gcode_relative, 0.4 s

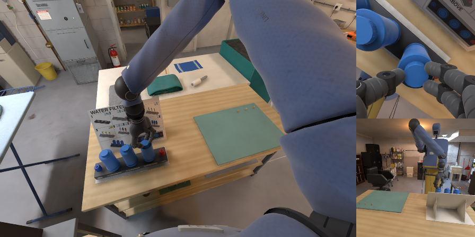R 597 90 206, 1 0 -100, 69 -73 1, 28, tips 0 -27 176, 15 23 178, -15 23 177. Head -9 48. Camera 136 -15 880, 66 -11 -74, -16 -99 0

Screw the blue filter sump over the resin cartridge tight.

G91 G1 X0.7 Y0.0 Z-0.5 A0.1 B0.2 C-40.2 S12.5
M100 (thumb) 0.0 5.0 -2.9
M100 (index) 0.0 -4.5 -2.1
M100 (middle) 0.0 -3.3 -1.2
